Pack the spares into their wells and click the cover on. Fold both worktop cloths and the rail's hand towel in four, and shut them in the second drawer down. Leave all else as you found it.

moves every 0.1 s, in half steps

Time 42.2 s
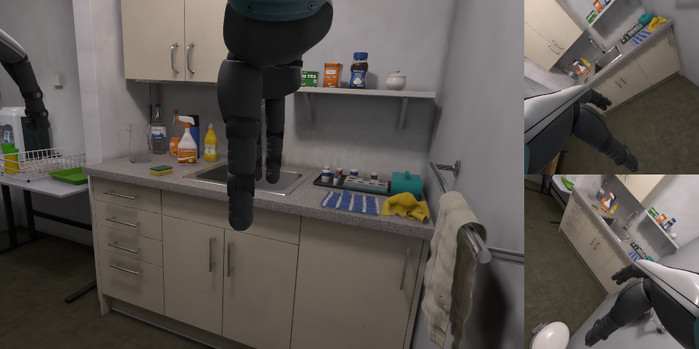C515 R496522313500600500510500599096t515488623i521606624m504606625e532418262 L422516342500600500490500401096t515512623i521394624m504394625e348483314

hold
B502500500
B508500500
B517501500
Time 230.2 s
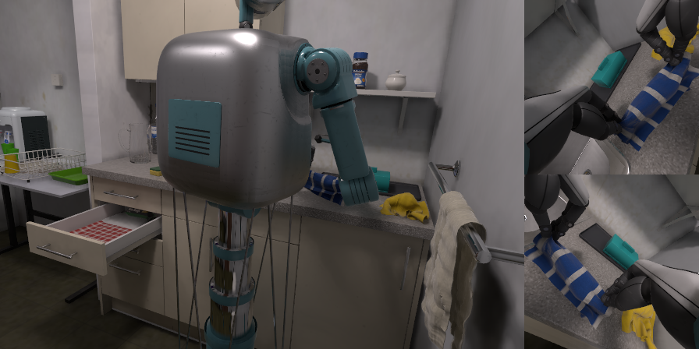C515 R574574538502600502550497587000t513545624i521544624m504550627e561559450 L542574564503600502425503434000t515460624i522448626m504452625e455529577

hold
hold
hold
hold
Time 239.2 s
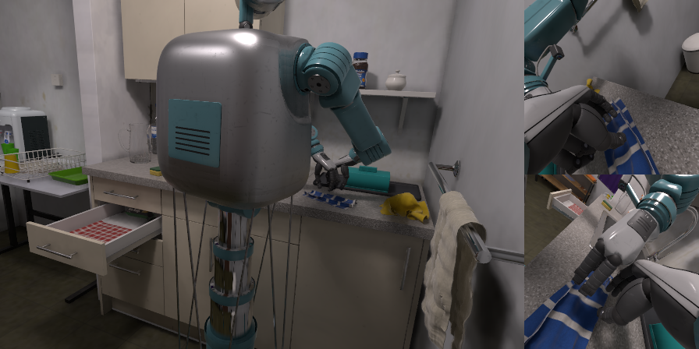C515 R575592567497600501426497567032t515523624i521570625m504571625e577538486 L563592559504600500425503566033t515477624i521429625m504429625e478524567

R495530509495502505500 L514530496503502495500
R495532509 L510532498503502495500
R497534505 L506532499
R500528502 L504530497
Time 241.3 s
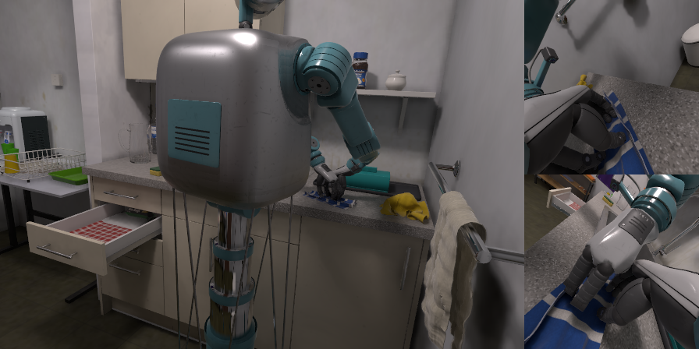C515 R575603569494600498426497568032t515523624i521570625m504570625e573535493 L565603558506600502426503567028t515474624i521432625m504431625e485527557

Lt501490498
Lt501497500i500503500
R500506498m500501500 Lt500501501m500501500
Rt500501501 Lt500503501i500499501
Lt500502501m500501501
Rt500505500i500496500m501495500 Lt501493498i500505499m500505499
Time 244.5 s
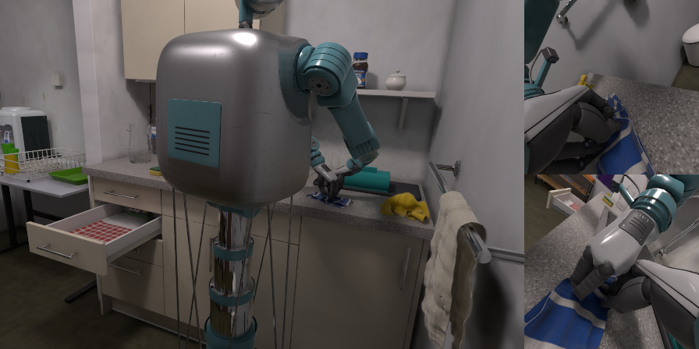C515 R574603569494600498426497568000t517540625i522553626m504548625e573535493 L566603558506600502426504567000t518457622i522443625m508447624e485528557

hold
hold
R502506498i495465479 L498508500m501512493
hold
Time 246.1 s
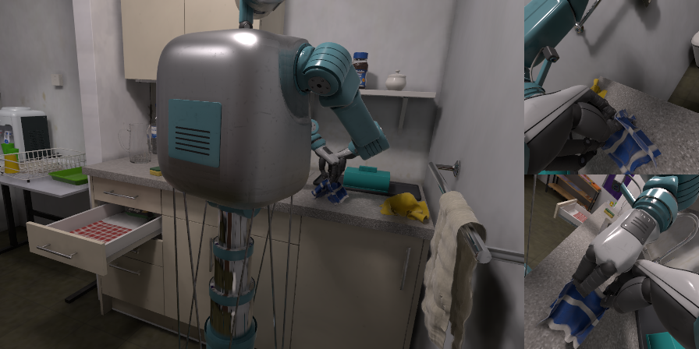C515 R574584568494600498422497562000t517540625i522553626m504547624e578534489 L565584558506600503422503562000t519457622i522443626m508449624e476522570

R500456498500496500500 L499456494498494500500e491472522
R498454498500494500500 L497456494498494500500
R498454498500494500500 L497458494500494500500
R498456498500496500500 L497458494
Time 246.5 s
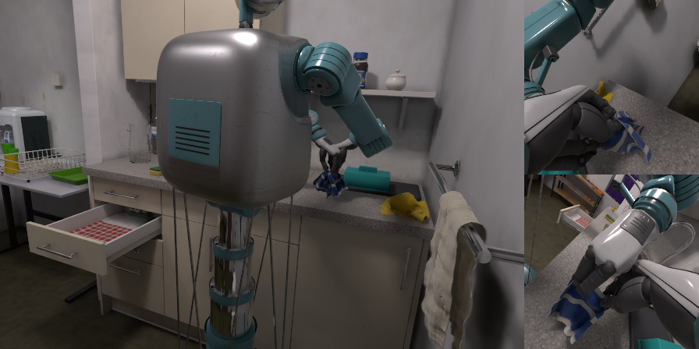C515 R573575567494600498419497559000t517540625i522553626m504547624e580532489 L565575557505600503419502559000t519457622i522443626m508449624e474516575

R498462498500496500500 L499462494500496500500
R500470498500496500500 L499470494
R502482500 L498484498
hold
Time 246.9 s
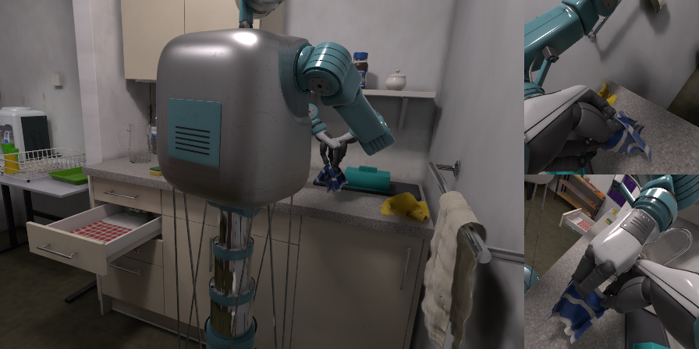C515 R572570567494600497418497557000t517540625i522553626m504547624e581531489 L564570556505600503418502557000t519457622i522443626m508449624e473513577

L500500498
hold
L500500498
hold
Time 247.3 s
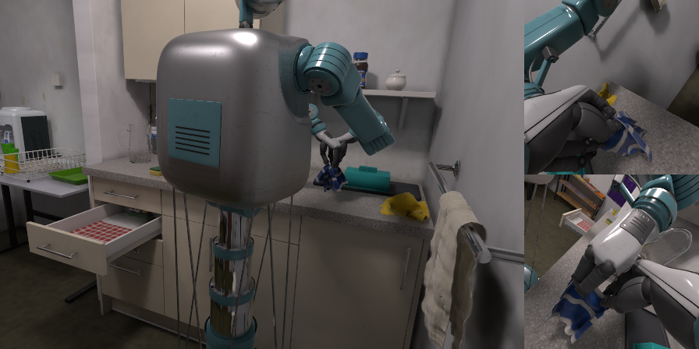C515 R572570567494600497418497557000t517540625i522553626m504547624e581531489 L564570556505600503418502557000t519457622i522443626m508449624e473513577

hold
L500500498500498500500
hold
hold
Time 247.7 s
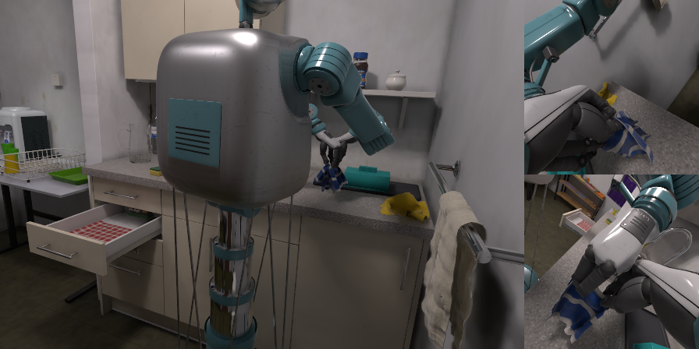C515 R572570567494600497418497557000t517540625i522553626m504547624e581531489 L564570556505600503418503557000t519457623i522443626m508449624e473513577

hold
hold
hold
hold
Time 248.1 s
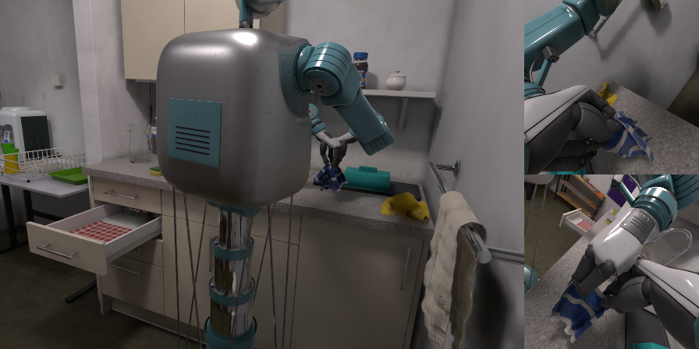C515 R572570567494600497418497557000t517540625i522553626m504547624e581531489 L564570556505600503418503557000t519457623i522443625m508449624e473513577

hold
hold
hold
hold
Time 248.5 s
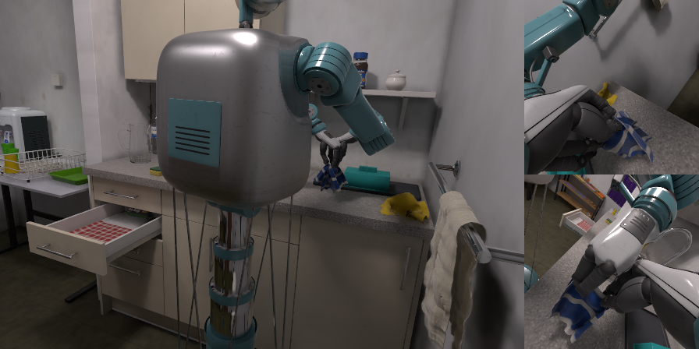C515 R572570567494600497418497557000t517540625i522553626m504547624e581531489 L564570556505600503418503557000t519457623i522444625m508449624e473513577

hold
hold
hold
hold
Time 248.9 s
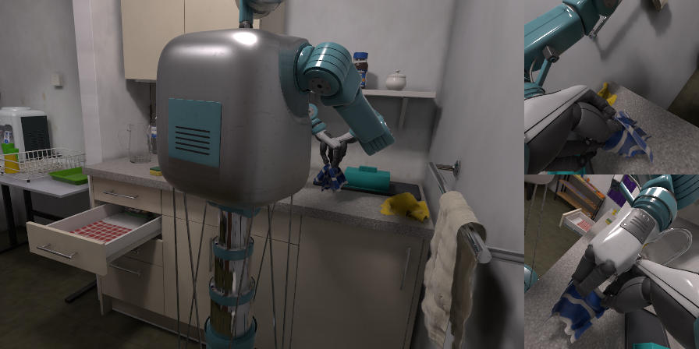C515 R572570567494600497418497557000t517540625i522553626m504547624e581531489 L564570556505600503418503557000t519457623i522444625m508449624e473513577

hold
B497503501
B492509502
B486515504
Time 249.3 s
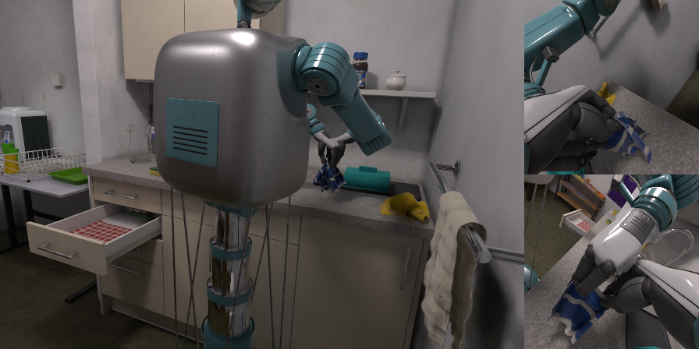C515 R569570567494600497418497557000t517540625i522553626m504547624e579531489 L561570556505600503417502556000t519457623i522444625m508449624e471513576

B481521505
B475528507
B470533508
B466537509
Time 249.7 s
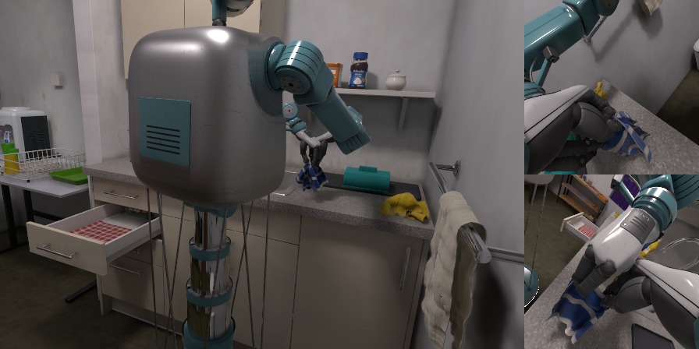C515 R553570567494600497417497555000t517540625i522553626m504547624e563531489 L545570556505600503416502555000t519458623i522444625m508449624e453513574

B462541510
B459545511
B457547512
B455549513
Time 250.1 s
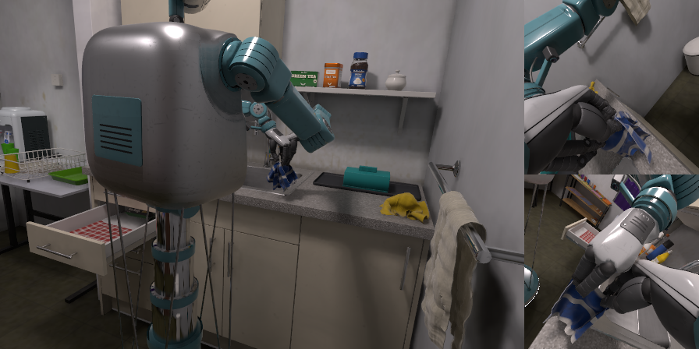C515 R519570565494600497415497552000t517540625i522553626m504547624e536531488 L512570554505600504414503551000t519458623i522444625m508449624e423513569

B454550513
B454550512
B455549512
B456548512
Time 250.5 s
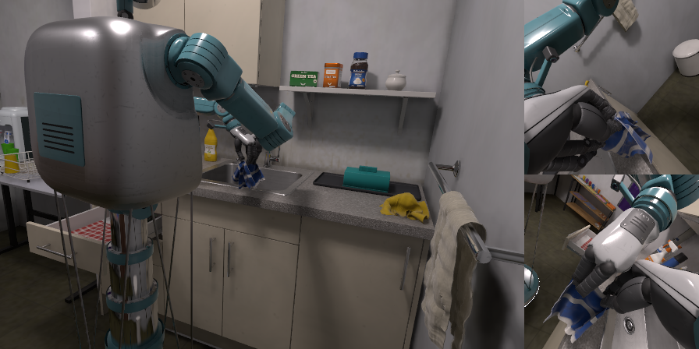C515 R489569562495600497413497549000t517540625i522554626m504547624e505531486 L482569551505600504413503548000t519458623i522444625m508449624e390513563

B458546512
B461543511
B464538510
B469534508
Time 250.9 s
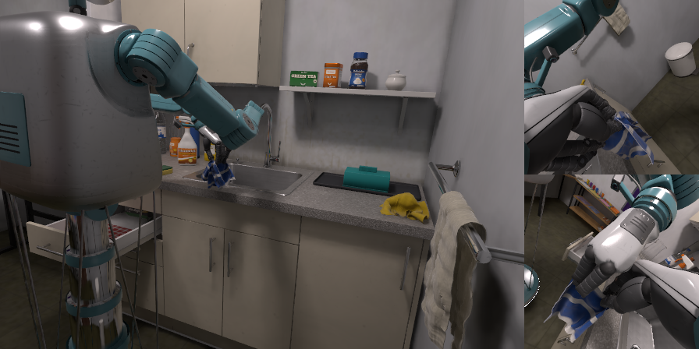C515 R457569558495600496411497546000t517540625i522554626m504547624e479531483 L451569547505600504411503545000t518458623i522444625m508449624e361513556

B474529507
B479524506
B484518505
B489511503
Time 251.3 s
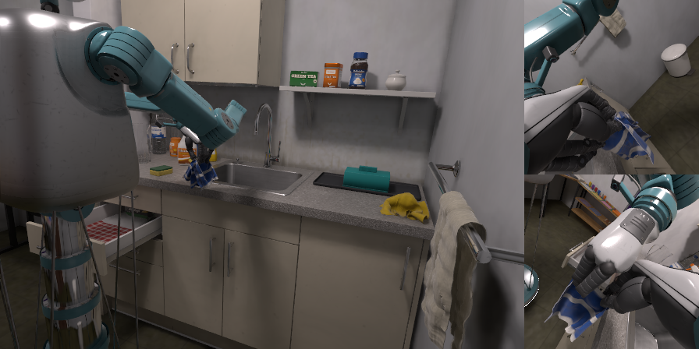C515 R443569556495600496410497544000t517540625i522554626m504547624e464531481 L436569545505600504410503544000t518458623i522444625m508449624e344513552

B495505501
B499505500
B500512501
B499522502
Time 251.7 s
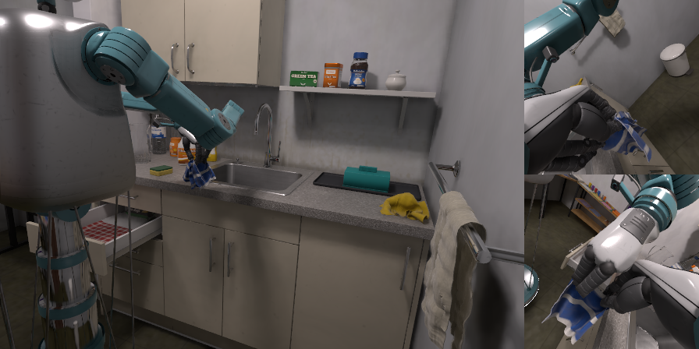C515 R441570557494600497410496544000t517540625i522554626m504547624e460531482 L435570545504600504410502543000t518458623i522444625m508449624e341513552

B497533503
B496542504
B496549505
B495555505
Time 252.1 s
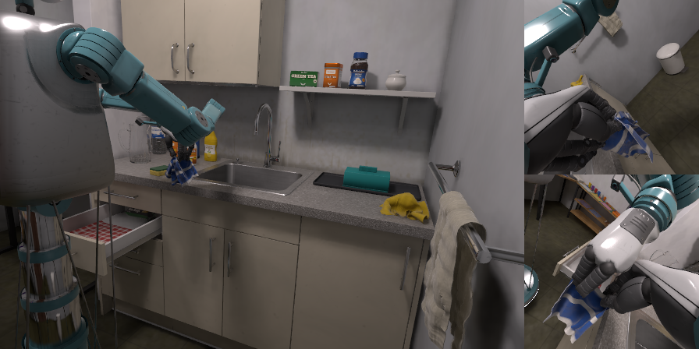C515 R420570566495600496410497543000t517540625i522554626m504547624e444531489 L414570554505600504409502542000t518458623i522444625m508449624e323513558

L498502500 B495560506
B495564506
B495566506
B495566506
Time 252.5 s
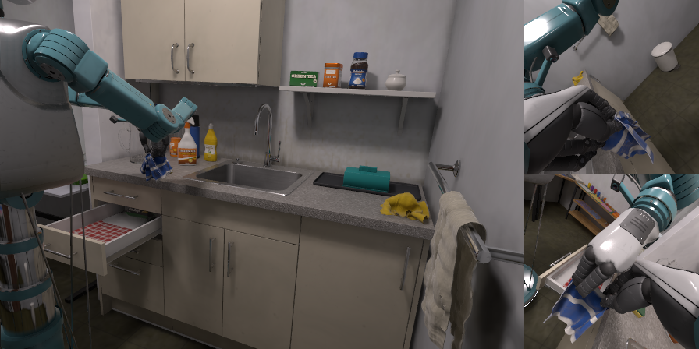C515 R390570577495600496409497541000t517540625i522554626m504547624e417531501 L384570565505600504409503541000t518458623i522444625m508449624e295513567

B495564507
B495562506
B495558505
B495552505
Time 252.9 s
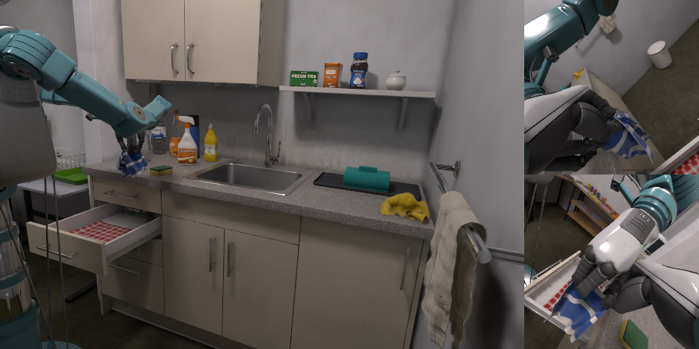C515 R362569587495600496408497540000t517540625i522554626m504547624e390531512 L357570575505600504408503539000t518458623i522444625m508449624e267513576

B496544505
B497536504
B498527502
B499518501
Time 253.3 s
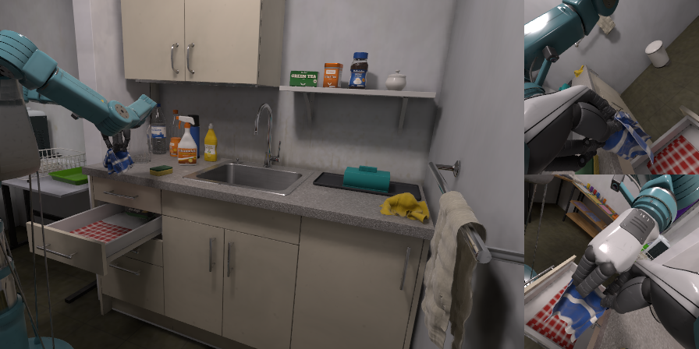C515 R347569593495600496408497539000t517540625i522554626m504547624e373531518 L342570581505600504408503538000t518458623i522444625m508449624e249513581

B500508501
hold
hold
hold
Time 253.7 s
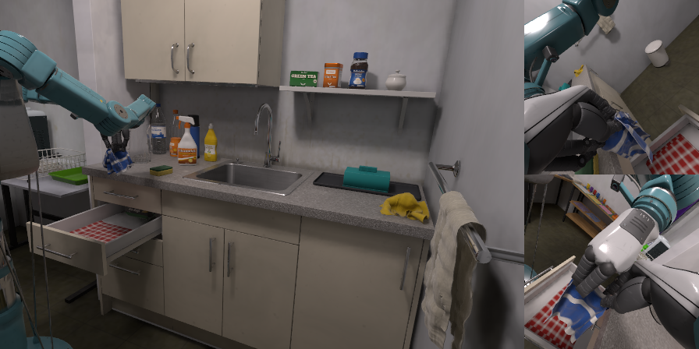C515 R347570593495600496408497538000t517540625i522554626m504547624e371531519 L341570581504600504407502538000t518458623i522444625m508449624e247513582

hold
hold
hold
hold
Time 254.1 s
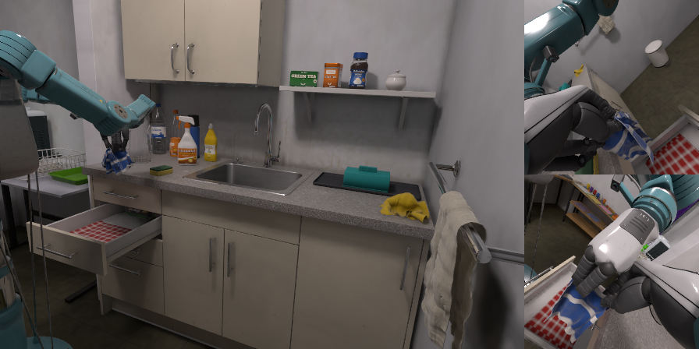C515 R346570593495600496408497538000t517540625i522554626m504547624e371531519 L341570581504600504407502538000t518458623i522444625m508449624e247513582

R500500500 L500500500
hold
hold
hold
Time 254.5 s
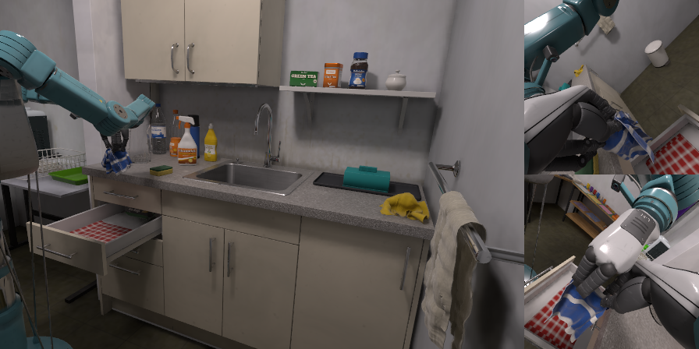C515 R346570593495600496408497539000t517540625i522554626m504547624e371531519 L341570581504600504407502538000t518458623i522444625m508449624e247513582

hold
hold
hold
hold
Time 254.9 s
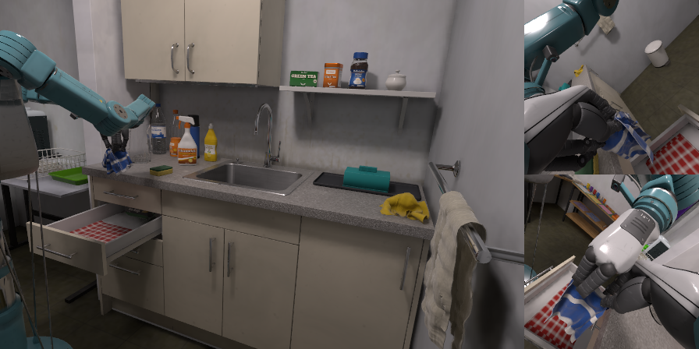C515 R346570593495600496408497539000t517540625i522554626m504547624e371531519 L341570581504600504408502538000t518458623i522444625m508449624e247513582

hold
hold
hold
hold
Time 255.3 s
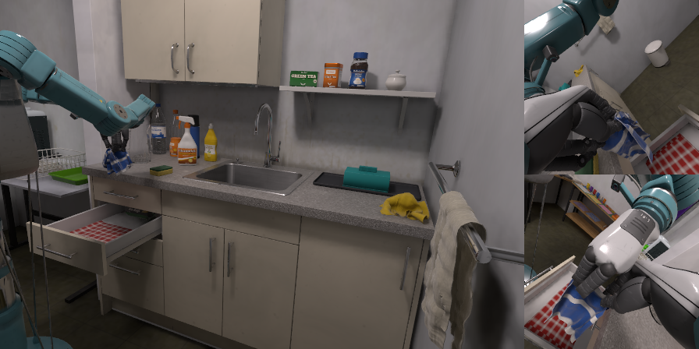C515 R346570593495600496408497539000t517540625i522554626m504547624e371531519 L341570581504600504408502538000t518458623i522444625m508449624e247513581

hold
hold
hold
hold
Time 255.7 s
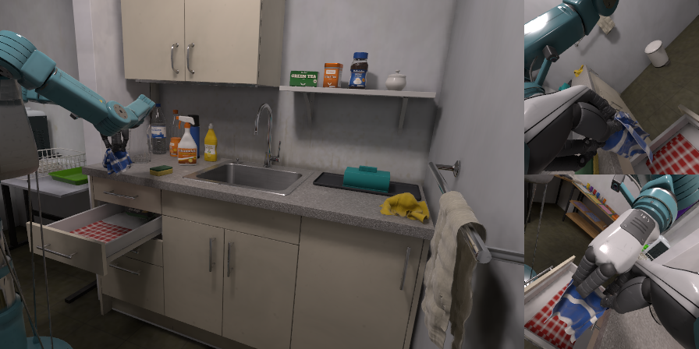C515 R346570593495600496408497539000t517540625i522554626m504547624e371531519 L341570581504600504408502538000t518458623i522444625m508449624e247513581

hold
hold
hold
hold
hold
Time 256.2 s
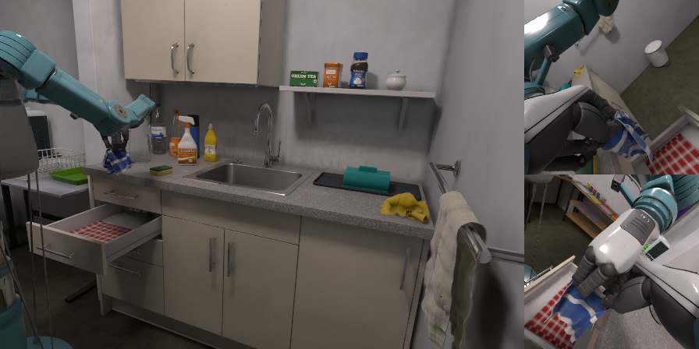C515 R346570593495600496408497539000t517540625i522554626m504547624e371531519 L341570581504600504408502538000t518458623i522444625m508449624e247513581

hold
R500506500 L500506500e500512498
R500514500e498516502 L500514500e499530496
R500524500e498528502 L500524498e497542496
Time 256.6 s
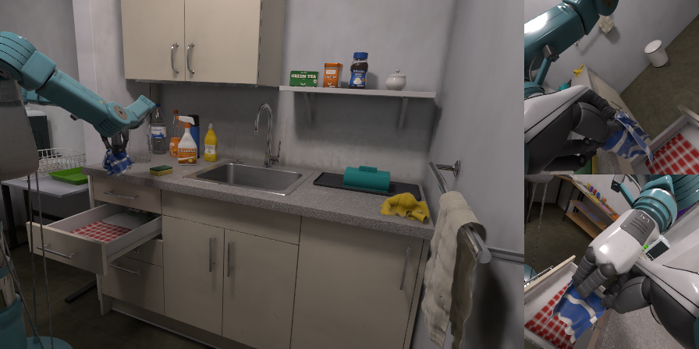C515 R346571593495600496408497539000t517540625i522554626m504547624e371532519 L341571581504600504408503538000t518458623i522444625m508449624e247516581

R500532502e498536502 L500530500e498548498
R502540502e500542502 L500538500e498554498
R500546500e500546502 L500546500e500560498
R500550500e500548502 L500550500e500560498
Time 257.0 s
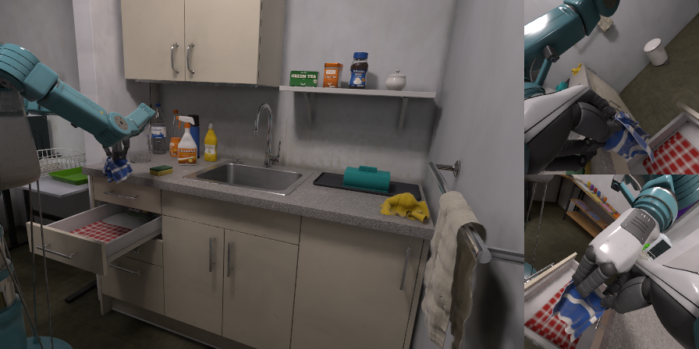C515 R346580593495600496408497539000t517540625i522554626m504547624e371541519 L341580581504600504407503538000t518458623i522444625m508449624e247528580

R500546502e500546502 L500546500e500556500
R500542502e503544504 L500542500e498552502
R500540500498500500500e503546504 L500540498e499550504
R502542500e504548501 L500540500e499552504
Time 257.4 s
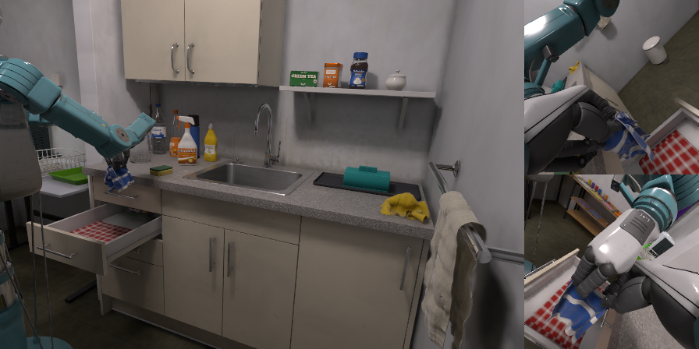C515 R346588593495600496408497539000t517540625i522554626m504547624e371551519 L341588581504600504408502538000t518458623i522444625m508449624e247539581

R502542502e504548501 L500542500e499552504
R502542502e504548501 L500544500e499552504
R500544500e504550499 L500544500e499552504
R500544500e506550501 L500542500e499552504
